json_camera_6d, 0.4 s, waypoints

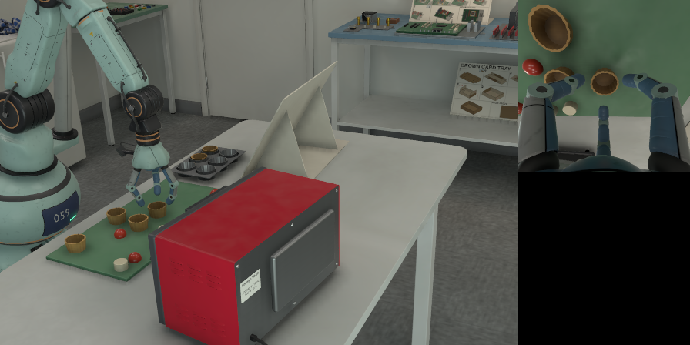R -262 62 1678, 5 91 40, 83 -26 49, 63, tips 0 -40 147, 34 20 146, -34 20 146. Base. Camera 1520, -5 -92 -40
{"arm": {"position": [-0.262, 0.062, 1.678], "rotation": [-0.551, -0.308, 0.776, 0.833, -0.263, 0.487], "gripper": 0.063, "thumb": [0.000, -0.040, 0.147], "index": [0.034, 0.020, 0.146], "middle": [-0.034, 0.020, 0.146]}, "base": [0.000, 0.000, 0.000]}

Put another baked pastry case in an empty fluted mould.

{"arm": {"position": [-0.261, 0.083, 1.687], "rotation": [-0.551, -0.305, 0.777, 0.833, -0.260, 0.488], "gripper": 0.063, "thumb": [0.000, -0.040, 0.147], "index": [0.034, 0.020, 0.146], "middle": [-0.034, 0.020, 0.146]}, "base": [0.000, 0.000, 0.000]}
